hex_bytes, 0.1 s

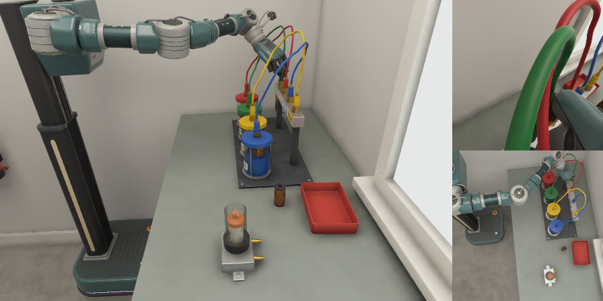R 186 319 1121, 30 93 20, 51 2 -86, 6, tips 16 37 123, 25 58 126, 5 60 125, -10 42 56, -22 42 51. Base. Camera 1356, -2 49 87, 100 5 0

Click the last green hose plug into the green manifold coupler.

7EE7F681C800800800FFF8008008008008008008008008008008008008008008008017FF7FD
